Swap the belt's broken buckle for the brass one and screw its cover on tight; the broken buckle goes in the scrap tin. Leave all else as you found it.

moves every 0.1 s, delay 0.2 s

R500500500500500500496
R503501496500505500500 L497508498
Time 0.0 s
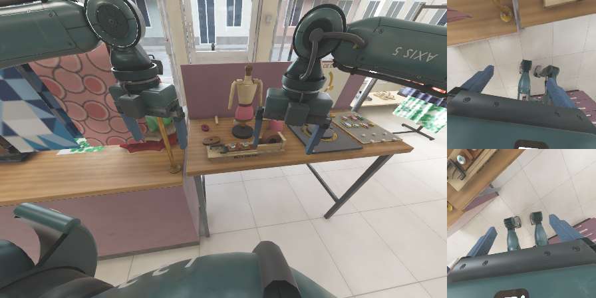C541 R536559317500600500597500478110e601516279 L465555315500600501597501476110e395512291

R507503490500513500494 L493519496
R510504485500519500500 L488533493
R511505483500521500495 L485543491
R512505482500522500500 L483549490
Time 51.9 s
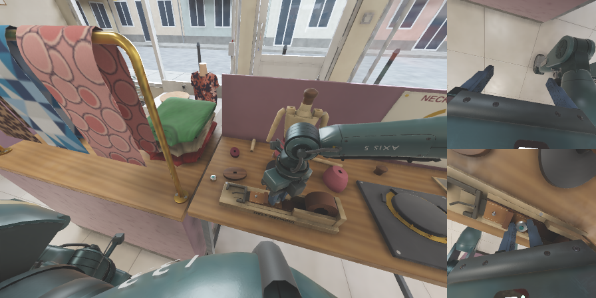C541 R541601307499600500586501552023e607524278 L427656265500600500597500476110e375546265

hold
hold
R500499500500501500500
R500495500500507500500
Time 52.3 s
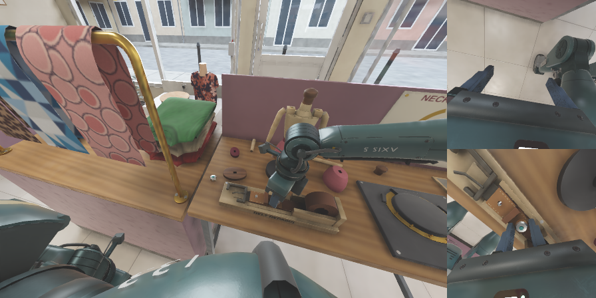C541 R541601307499600500566501575030e608525278 L427656265500600500597500476110e375546265

R500491500500516500500e499491498
R500493500500534500500e497490499
R500497500500551499500e497492500
R500500500500559500500
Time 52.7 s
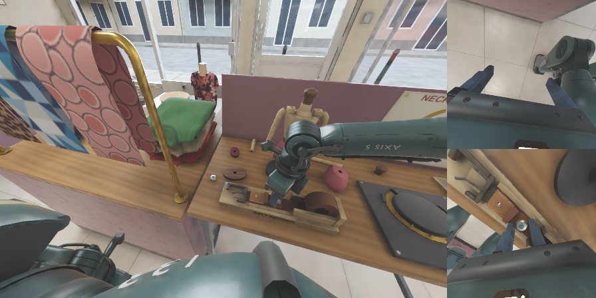C541 R541599307499600500574501567030e608523277 L426656265500600500597500476110e375546264

R500500500500562500500
R500500500500562500500e497492500
R500500500500562500500
R500500500500561500500
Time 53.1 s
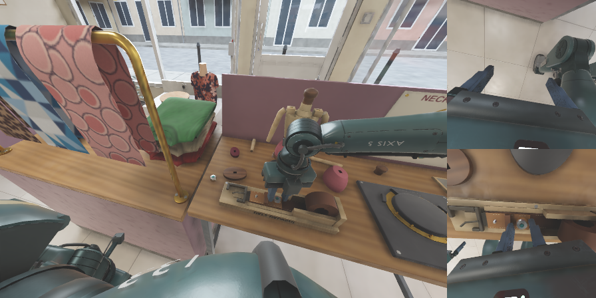C541 R541599307500600500600500505030e607521277 L427656265500600500597500476110e375546264

R500500500500562500500e497491499
R500500500500562500500
R500500500500562500500
R500500500500562500500e495490499
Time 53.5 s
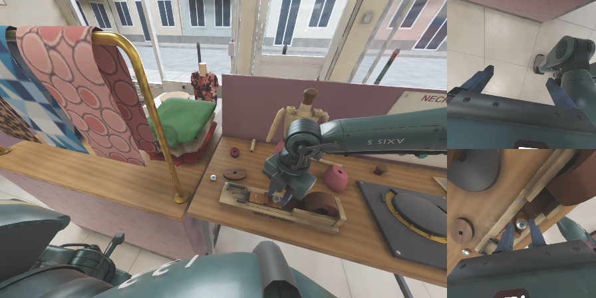C541 R541599307500600500566500425030e605518277 L426656265500600500597500476110e375546265

R500500500500562500500
R500500500500561500500
R500500500500561500500e493489500
R500500500500562499500
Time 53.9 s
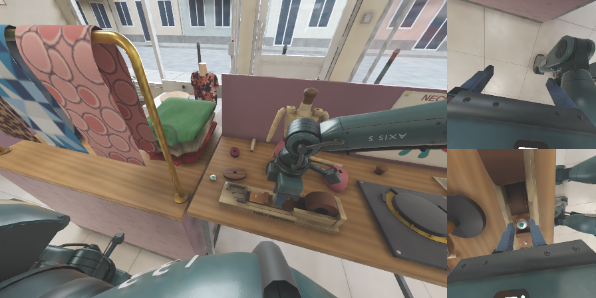C541 R541598307500600500471500404030e603513277 L427656265500600500597500476110e375546264

R500499500500561499500
R500500500500561500500
R500500500501562500500e491487498
R500500500500562500500
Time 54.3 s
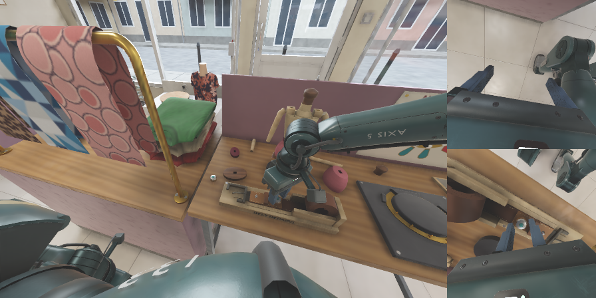C541 R541599307500600500408500462030e601509277 L427656265500600500597500476110e376546265

R500500500500561500500
R500500500500561500500e488485498
R500500500500561500500e491489499
R500499500500561500500e496494499
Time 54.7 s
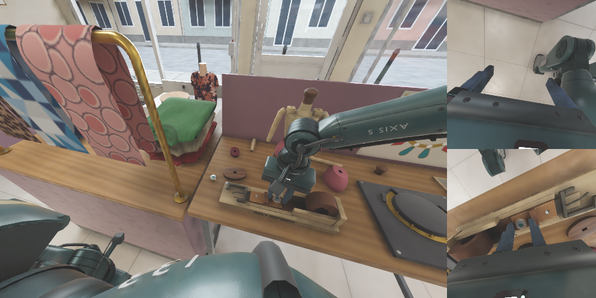C541 R541599307500600500413500549030e597504276 L427656265500600500597500476110e375546264

R500501500500560500500
R500505500500550500500
R499508500500538500500
R500506500500521500500
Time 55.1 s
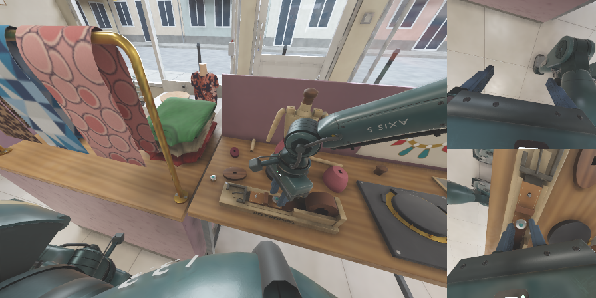C541 R541599307500600500482500598030e594500275 L426656265500600500597500476110e375546265

hold
R500500500500501500500
R500500500
hold
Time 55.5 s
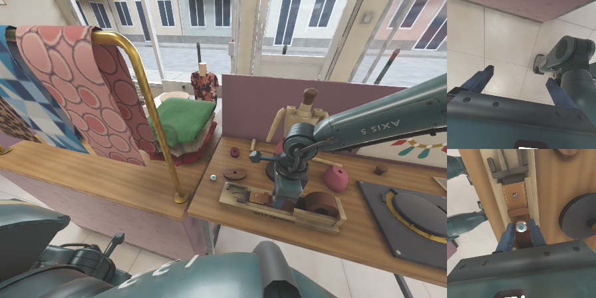C541 R541601307500600500518500598030e591498276 L427656265500600500597500476110e375546265

R500500500500500500469
hold
hold
hold
R500500500500497500500
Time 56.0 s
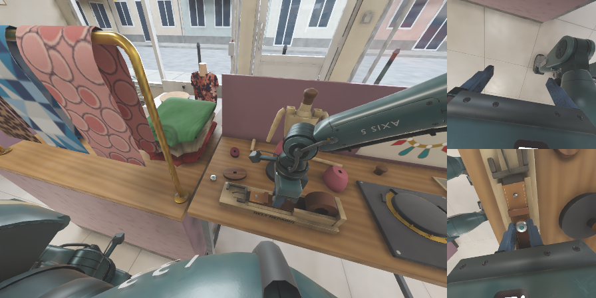C541 R541601307500600500518500598024e591498276 L427656265500600500597500476110e375546265

R500500500500484500500
R500500500500468500500
R500500500500454500500
R500500500500445500500
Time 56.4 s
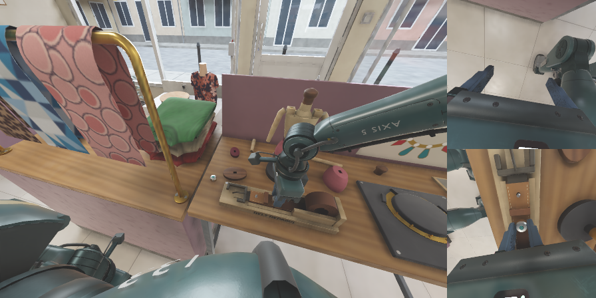C541 R541601307500600500503500600024e591499276 L427656265500600500597500476110e375546265

R500500500500441500500
R500500500500440500500
R500500500500439500500
R500500500500439500500e507511501
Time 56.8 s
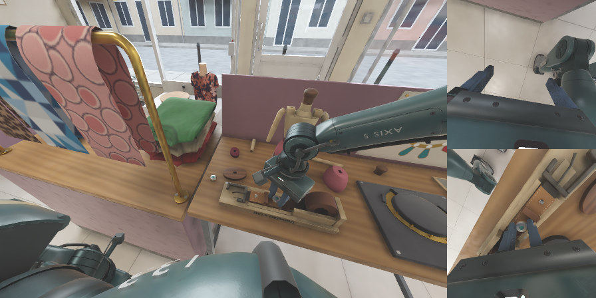C541 R541601307500600500431500572024e596505277 L427656265500600500597500476110e375546265

R500500500500440500500
R500500500500440500500
R500500500500439500500
R500500500500439500500e504509501
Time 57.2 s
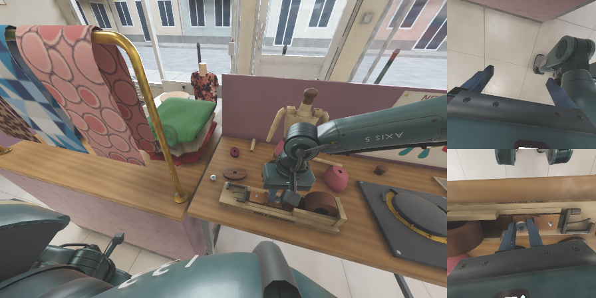C541 R541601307500600500400500493024e600510277 L427656265500600500597500476110e375546264

R500500500500440500500
R500500500500440500500
R500500500500440500500
R500500500500441500500e502506501
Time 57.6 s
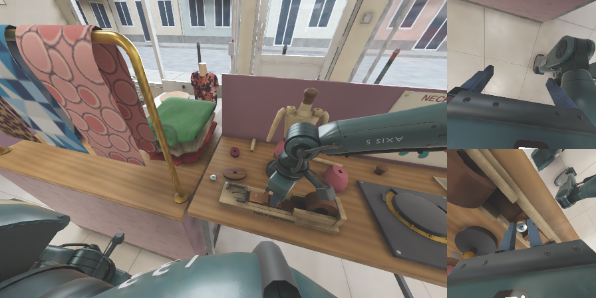C541 R541601307500600500443500418024e603514277 L427656265500600500597500476110e375546264

R500500500500441500500
R500500500500439500500
R500500500500439500500
R500500500500440500500e500505501
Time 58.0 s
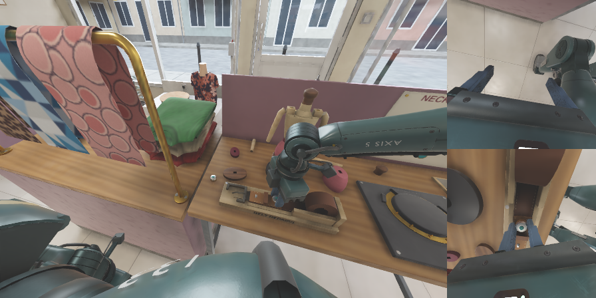C541 R541601307500600500525500403024e605518278 L427656265500600500597500476110e375546265

R500501500500440500500
R500501500500439500500
R500501500500440500500
R500501499500440500500e502504500
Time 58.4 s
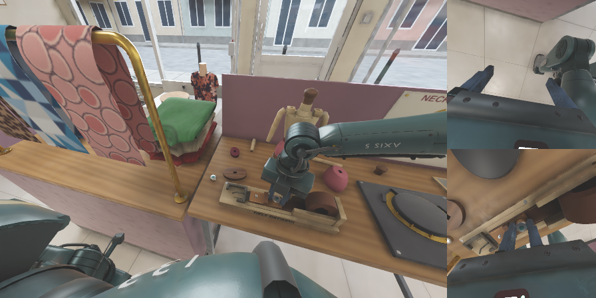C541 R541601307500600500591500458024e606520278 L427656265500600500597500476110e375546264

R500501499500439500500
R500501500500442500500
R500501500500453500500
R500501500500467500510
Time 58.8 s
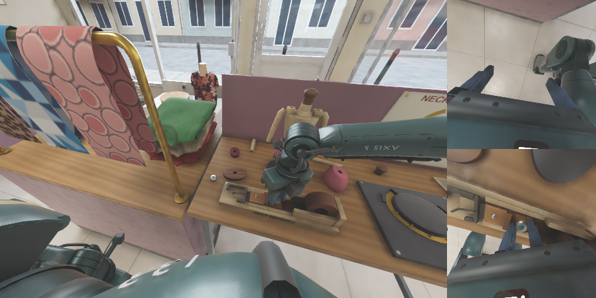C541 R541601307500600500590500543024e607523278 L427656265500600500597500476110e376546265

R501501500500482500507
hold
R500499500
R499499500500502500500
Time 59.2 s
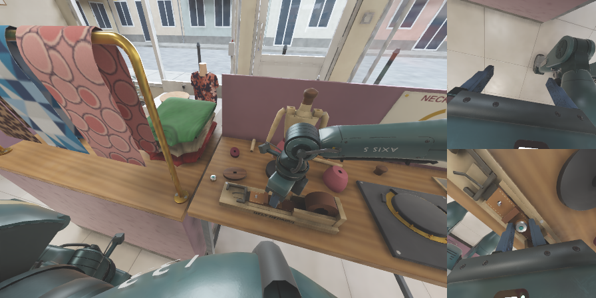C541 R541601307500600500566500575031e608525278 L426656265500600500597500476110e375546265

R499495500500507500500
R500492500500516500500e497490499
R500494500500534500500
R500498500500551500500
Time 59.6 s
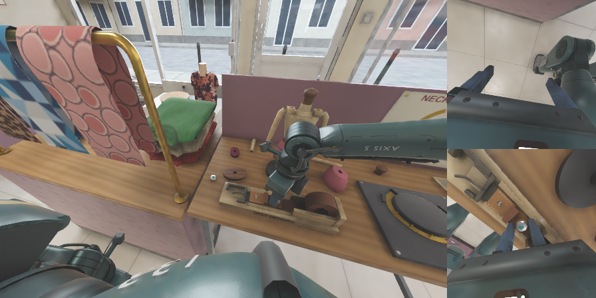C541 R541600307500600500569500573031e608525278 L427656265500600500597500476110e375546265

R500500500500559500500
R500500500500561500500e497493500
R500500500500562500500
R500500500500561500500
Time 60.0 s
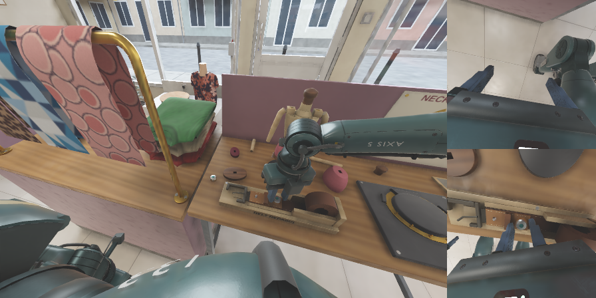C541 R541599307500600500600500505031e607522277 L427656265500600500597500476110e375546265

R500500500500561500500e496492500
R500500500500560500500
R500500500500562500500
R500500500500561500500e497491499
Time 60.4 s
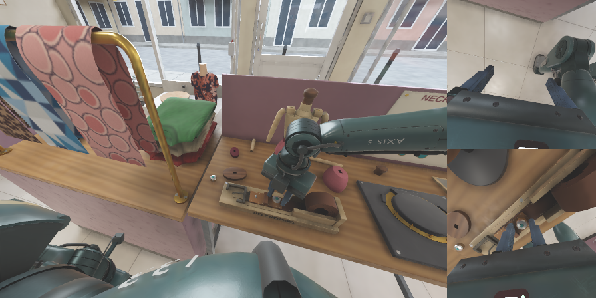C541 R541599307500600500567500426031e606519277 L426656265500600500597500476110e375546265

R500500500500561500500
R500500500500560500500
R500504500500550500500e494493501
R500507500500538500500
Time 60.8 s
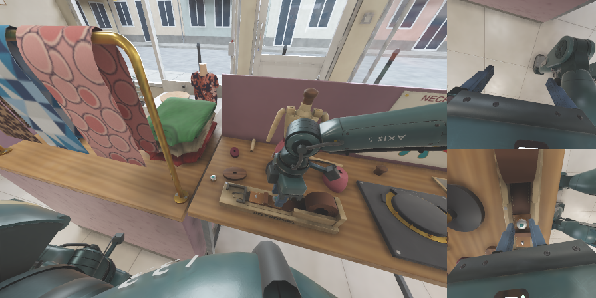C541 R541599307500600500496500400031e604515277 L427656265500600500597500476110e375546265

R500506500500521500500
hold
hold
hold
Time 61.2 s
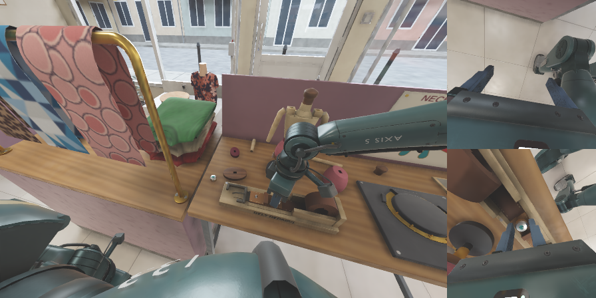C541 R541601307500600500442500418031e602513277 L427656265500600500597500476110e375546265

R500500500500500500469
hold
hold
hold
R500500500500492500500
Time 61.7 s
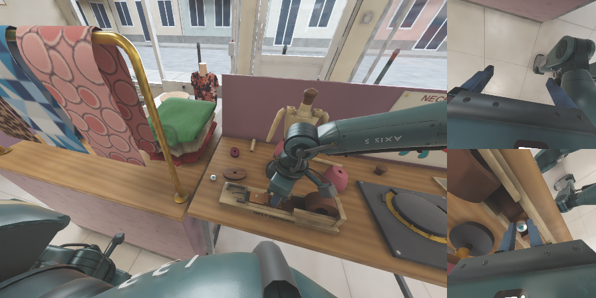C541 R541601307500600500442500418024e602513277 L427656265500600500597500476110e375546265

R500500500500479500500
R500500500500466500500
R500500500500455500500
R500500500500449500500e503505500
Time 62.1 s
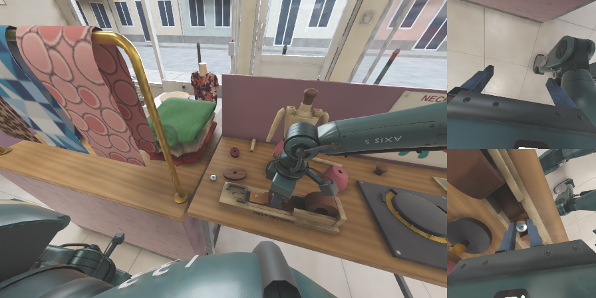C541 R541601307500600500454500411023e603514277 L427656265500600500597500476110e375546265

R500500500500448500500
R500500500500448500500
R500500500500447500500
R500500500500447500500e502505500
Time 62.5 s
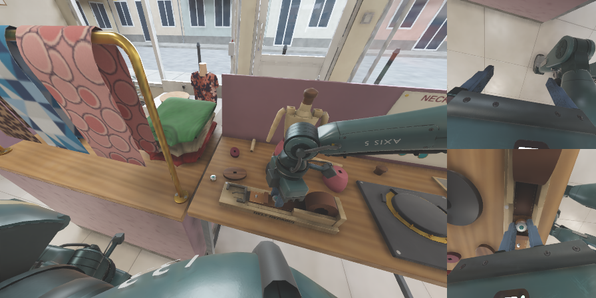C541 R541601307500600500521500402023e604517278 L427656265500600500597500476110e375546265

R500500500500447500500
R500500500500447500500
R500500500500446500500e503505500
R500500500500446500500
